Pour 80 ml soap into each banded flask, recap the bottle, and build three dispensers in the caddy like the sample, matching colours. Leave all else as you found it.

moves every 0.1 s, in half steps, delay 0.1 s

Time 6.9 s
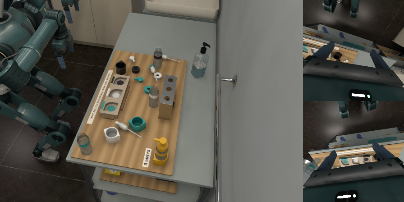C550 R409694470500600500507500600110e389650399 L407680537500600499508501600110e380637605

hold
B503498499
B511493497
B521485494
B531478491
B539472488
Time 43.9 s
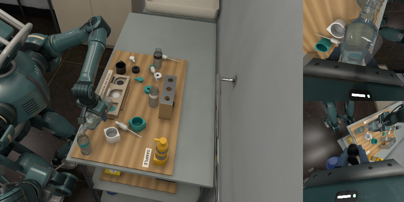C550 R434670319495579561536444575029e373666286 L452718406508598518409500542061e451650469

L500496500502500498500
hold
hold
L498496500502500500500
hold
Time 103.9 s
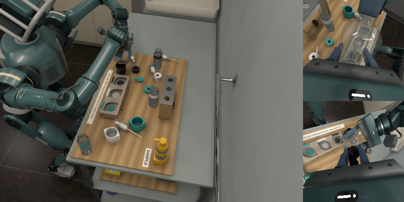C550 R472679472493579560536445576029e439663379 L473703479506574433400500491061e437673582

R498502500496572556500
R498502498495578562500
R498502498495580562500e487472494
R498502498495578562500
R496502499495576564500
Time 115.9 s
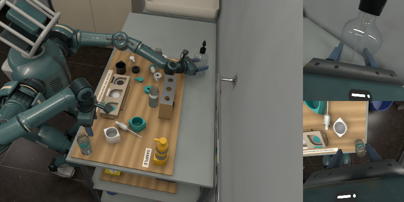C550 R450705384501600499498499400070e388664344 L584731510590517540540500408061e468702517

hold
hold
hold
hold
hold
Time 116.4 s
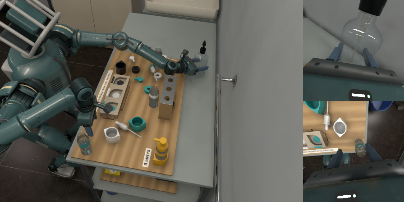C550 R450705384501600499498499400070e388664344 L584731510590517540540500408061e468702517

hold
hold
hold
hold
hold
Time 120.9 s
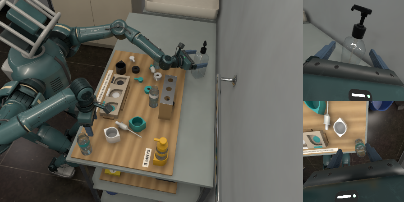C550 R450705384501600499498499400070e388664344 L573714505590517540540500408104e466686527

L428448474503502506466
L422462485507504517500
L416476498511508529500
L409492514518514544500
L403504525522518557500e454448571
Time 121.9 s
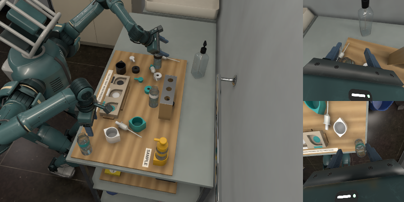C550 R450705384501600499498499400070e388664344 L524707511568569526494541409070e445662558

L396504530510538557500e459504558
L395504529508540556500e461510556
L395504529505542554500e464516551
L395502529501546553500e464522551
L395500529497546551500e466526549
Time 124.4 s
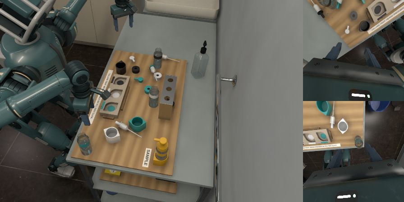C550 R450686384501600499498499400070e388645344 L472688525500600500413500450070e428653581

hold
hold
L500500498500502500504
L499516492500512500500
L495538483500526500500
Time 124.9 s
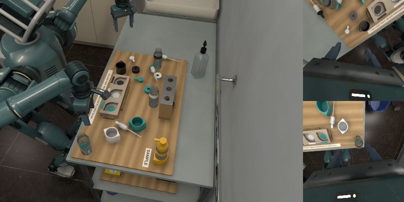C550 R450686384501600499498499400070e388645344 L472690524500600500412500453074e428653581

L491564473500544500500
L489584463500556500500
L488594457500562500500e521516494
L486594458498564500500
L486592458498564500500
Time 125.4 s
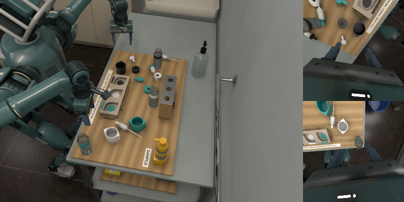C550 R450686384501600499498499400070e388645344 L469711514500600500400500503074e434658580

L487590460500560500500
L490572467500548500500
L494548479498534500500
L496524490498518500500
hold
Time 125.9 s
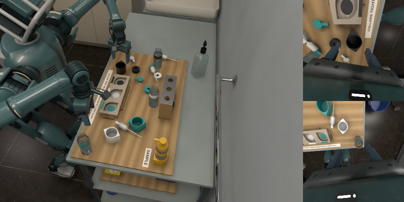C550 R450686384501600499498499400070e388645344 L466728507500600500409500541074e440663576

L500500498
hold
L500500500
L500510500
L500524500e504502497
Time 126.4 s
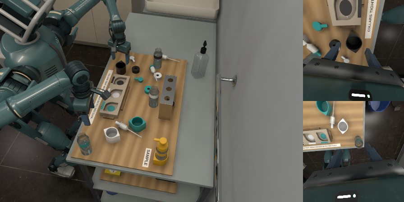C550 R450686384501600499498499400070e388645344 L466729507500600500409500541074e441663576

L500542500502498500500e509506494
L500552500e511514496
L498550500e510518498
L500538500e508510497
L500524500
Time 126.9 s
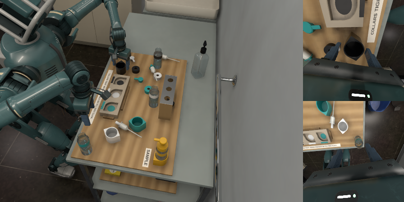C550 R450686384501600499498499400070e388645344 L466741507500600500409500540074e443666575

L500516500500500500460
L500508500500500500460
L500502500500500498460
L500500500500500498460
L500500500500500500490
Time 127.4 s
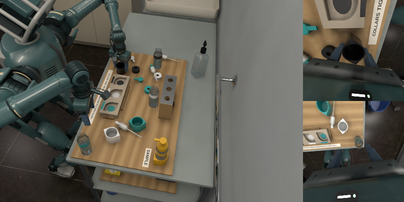C550 R450686384501600499498499400070e388645344 L466743507501600500409500540057e444667575

L500500500500500500490
L500498500500500500490
L500484500
L500466498500502500500
L500448490500512500500
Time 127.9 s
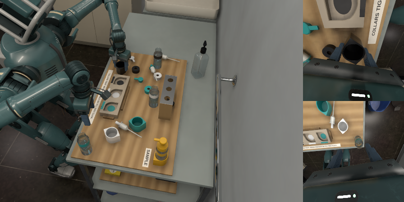C550 R450686384501600499498499400070e388645344 L466739507501600500409501541057e443665575

L500440478500524502500
L501442459500542502500
L500454443500558500500e527466455
L503472435500566500500
L503494435500566500500
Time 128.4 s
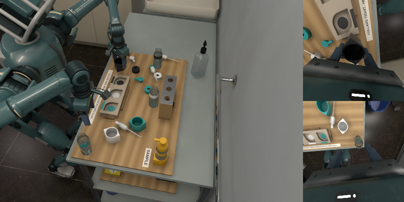C550 R450686384501600499498499400070e388645344 L466726495500600501434500575057e448658566

L501516435498566500500
L501528439498562500500
L502528453500550500500e529508454
L503522471500532500500e517504471
L502512486500516500500
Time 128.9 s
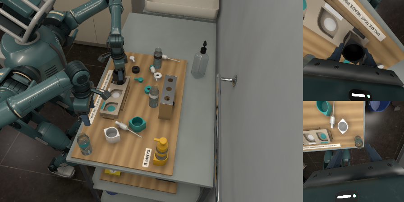C550 R450686384501600499498499400070e388645344 L467732481500600500477500597057e457660553

hold
hold
hold
L500504502
L502510502500498498500
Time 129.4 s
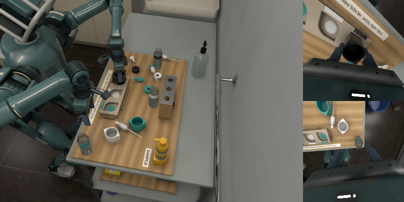C550 R450686384501600499498499400070e388645344 L467733481500600500480500598057e457660552

L502518502
L500522502
L500522500
L502520500
L500516500
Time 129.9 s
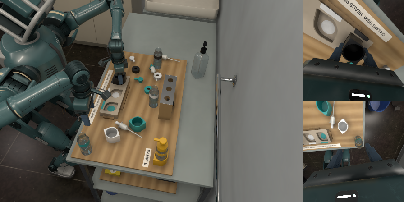C550 R450686384501600499498499400070e388645344 L467738481501600500479500598057e458663552

L500512500
hold
hold
hold
R505518505500500500504 L500500500500500500517
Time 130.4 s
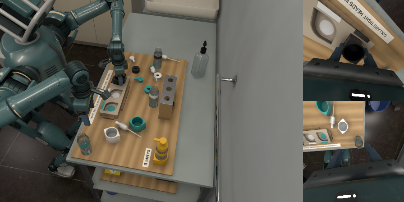C550 R450686384501600499498499400070e388645344 L467739481501600500479500598057e458663552

R512540512 L498496502
R522566521500498500500 L498480502
R529584527 L500462502498498500500
R531592527500498500500 L500444514498496500496
R531594527500498500500e545512512 L504432534500492500500e470470536
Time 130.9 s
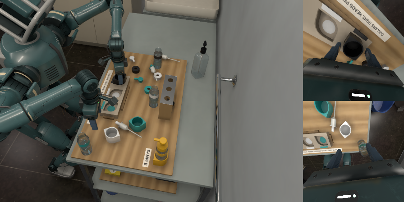C550 R456704390500600499499499400074e396648345 L467732482501600499477501597074e456661555

R531594529502496500500e550510518 L507434562500484500500
R530590529e553524513 L511444587500476502500
R524570522e543536505 L513452599500474502500
R517550515e531530503 L513452599500474500500
R507526507500500500500 L511450600502474500500
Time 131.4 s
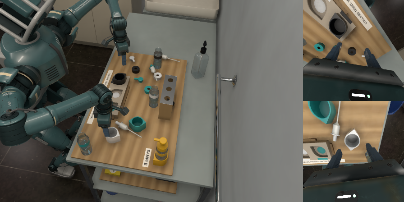C550 R463725396500600500501500400074e408655348 L470716504501600499458501591070e441659574

R503506504 L511450600502474502500
L513450599500474502500
L513452597500474500500
L510462579500478500500
L508472556502484500500
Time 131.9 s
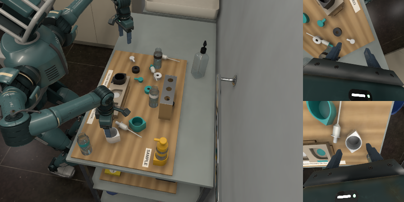C550 R463726397500600500501500400074e409655348 L473704529500600498438501579070e427666587

L507484529
hold
hold
hold
hold
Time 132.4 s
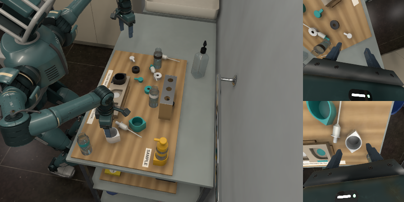C550 R463726397500600500501500400074e409655348 L474702533501600500436501577070e426666588

hold
R502512500500498500500
R502526500
R504544497
R504554497502498500500
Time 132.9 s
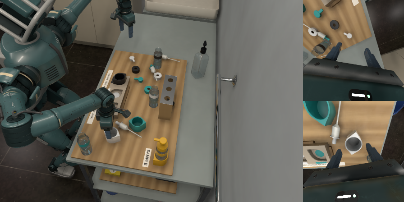C550 R464731397500600500502500400074e410657348 L474702533501600500436501577070e426666588

R504550497
R502538500
R500526502
R500516500500500500460
R500508500500500500460
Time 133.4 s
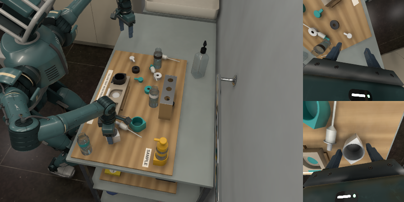C550 R464741396500600501503501400071e413661348 L474702533501600500436501577070e426666588

R500502500500500500460
R500500500500500500460
R500500500500500500490
R500500500500500500490
R500496500500500500490
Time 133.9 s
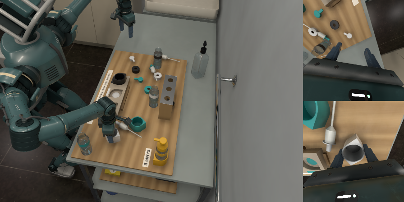C550 R464741396500600500503500400057e413661348 L474702533501600500436501577070e426666588

R500484500
R500470502
R500454514500494500500
R500446533500484500500
R499448561498472500500
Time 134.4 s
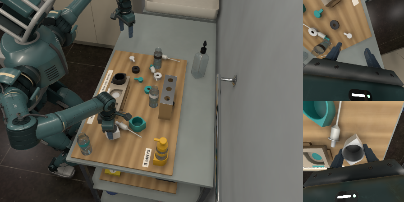C550 R464732400500600501508501400057e412658349 L474702533501600500436501577070e426666588

R497458586500462500500
R497470598500456500500
R498480602500454500500
R498490604500454500500
R498498602500454500500
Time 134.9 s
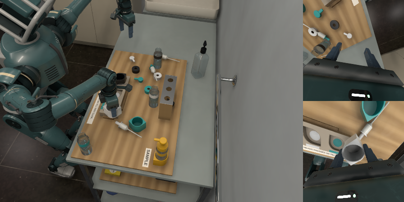C550 R464725425500600500546500411057e425653363 L474702533501600500436501577070e426666588

R498506602502452500500e549498573
R498512602502452500500e548502577
R497520600500456500500e546512579
R498526594500458500500e542518576
R498522571502468500500e528516558
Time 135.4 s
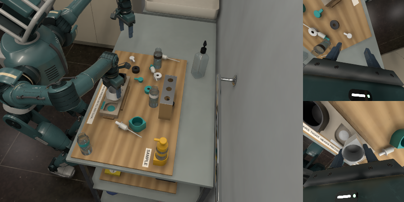C550 R463729452500600499579500439057e438655384 L474702533501600500436501577070e426666588

R498514545502478500500
R500508520
hold
hold
R500498498500500500500
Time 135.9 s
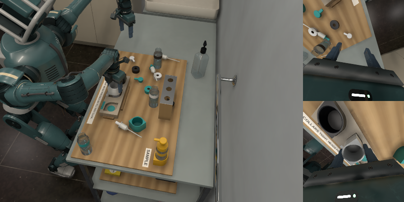C550 R463731458500600500585500447057e440657389 L474702533501600500436501577070e426666588

R500500500
R500504498
R499510496
R499516496500498498500
R499522496
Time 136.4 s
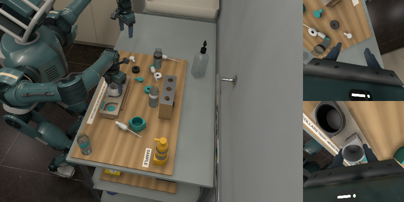C550 R462733458500600500585500448057e440657389 L474702533501600500436501577070e426666588

R500524498
R500522498
R500518500
R500512500
hold
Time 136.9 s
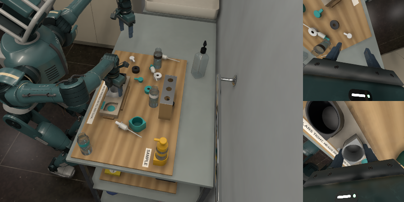C550 R462738458500600500585500448057e441660389 L474702533501600500436501577070e426666588

hold
R500500500500500500517
R500496498
R500482498
R502464498
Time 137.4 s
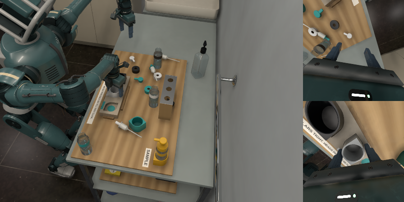C550 R462736457500600500585500448074e441659389 L474702533500600500436501577070e426666588

R508450490500506500500
R518448475500512500500
R533464447500522500500
R547486423500534500500
R557498411500540500500
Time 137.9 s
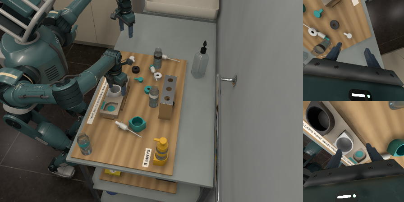C550 R469726447501600500576500435074e437655381 L474702533501600500436501577070e426666588

R559500408500540500500
R557500411500538500500e484504464
R557500411498540500500
R557498409498540500500
R554500413500538500500
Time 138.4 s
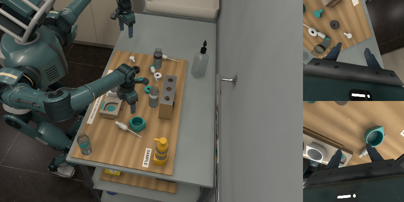C550 R485726422500600500546500411074e433658370 L474702533501600500436501577070e426666588

R544500429500530500500
R532500450500522500500
R516500477
R505500493498504498500
hold
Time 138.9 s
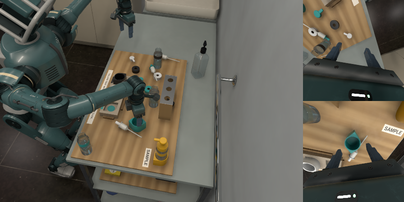C550 R492726411500600500530500405074e432660368 L474702533501600500436501577070e426666588

hold
R500512502
R501526504502498500500
R501544504
R501554504500498500500
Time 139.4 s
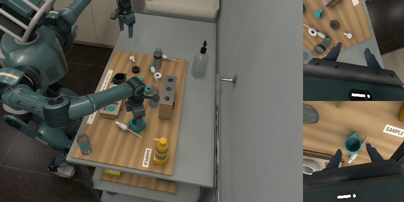C550 R492731412500600500531500405074e433662368 L474702533501600500436501577070e426666588

R500550502
R500540502
R500526500
R500516500500500500460
R500506500500500500460
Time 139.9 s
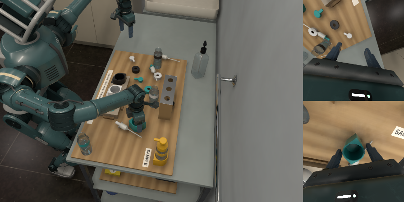C550 R492741412500600500531500405071e434666368 L474702533501600500436501577070e426666588

R500502500500500500460
R500500500500500500460
R500500500500500500490
R500500500500500500490
R500498500500500500490
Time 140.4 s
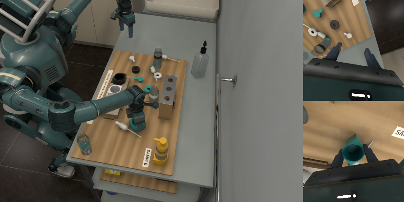C550 R492741412500600500531500405057e434667368 L474702533501600500436501577070e426666588

R500484500
R498468502500498500500
R486448511500492500500e487468498 L498500500
R471438521500482500500e483462495
R448442538500470500500e481462493
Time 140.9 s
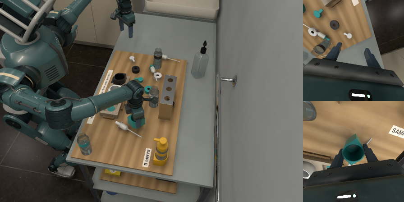C550 R489731414500600500538500407057e432661368 L474702533500600500436501577070e426666588

R430454551500458502500
R419474559500452502500
R413494562500450502500
R415514562500452502500
R421528557500454500500
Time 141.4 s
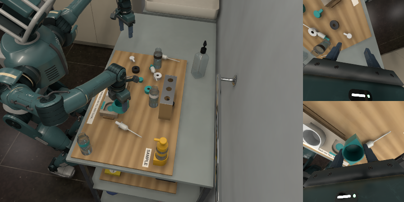C550 R468726429500600500573500432057e429656367 L474702533500600500436501577070e426666588

R441528543502464500500
R460522529502476502500e508500511
R482512515
R495504505500498500500
R500500500500500500500
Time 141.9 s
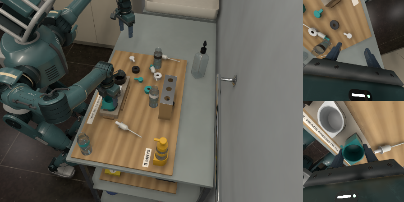C550 R459731436500600500585500447057e431656369 L474702533501600500436501577070e426666588

hold
hold
R500504498
R501510496
R501518496
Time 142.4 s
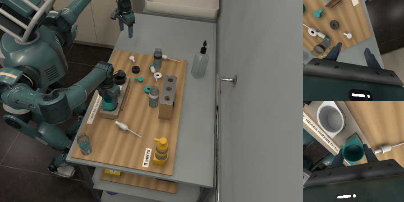C550 R459732436500600500585500447057e431656369 L474702533501600500436501577070e426666588

R500522498502500498500
R500524498
R500522498
R500518500
R500512500
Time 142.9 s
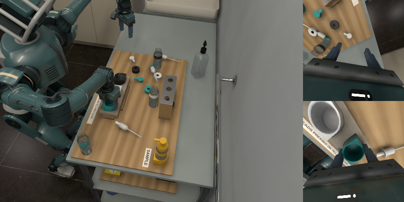C550 R459737435501600501585500447057e432659368 L474702533501600500436501577070e426666588

hold
hold
R500502498500500500517
R502496498
R502482500
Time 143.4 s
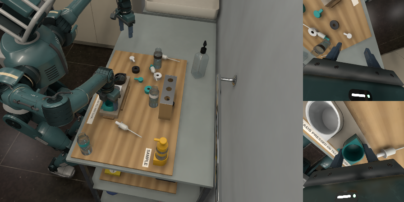C550 R459737435500600501585500447068e432659369 L474702533501600500436501577070e426666588

R502462502500500500497
R513446504500506500500
R531438505500516500500
R561450512500532500500
R587464519500544500500
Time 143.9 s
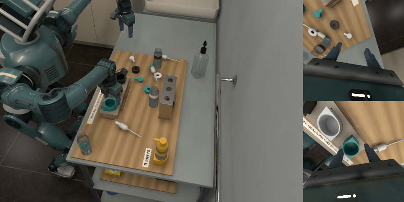C550 R466724437501600501577500437065e432654371 L473702533501600500436501577070e426666588

R599472521500550500500e529494560
R601474521500552500500e530496568
R603472521500550500500 L500500500
R601474519500550500500
R597476520500548498500
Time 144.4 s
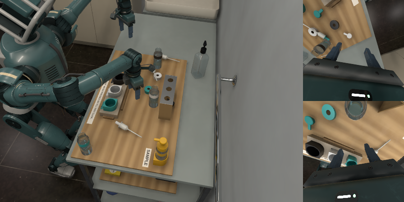C550 R493717443499600501540501408065e440655390 L474702533501600500436501577070e426666588

R591478519498546498500
R578480515498540498500
R561484512500530498500
R538490506500518498500
hold
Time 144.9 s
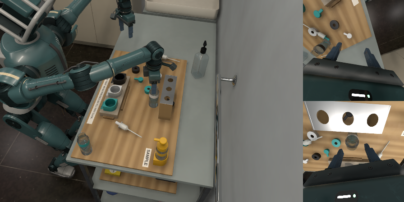C550 R511712446499600500509500400065e445662412 L474702533501600500436501577070e426666588

hold
hold
R500512502
R500526502
R500544502
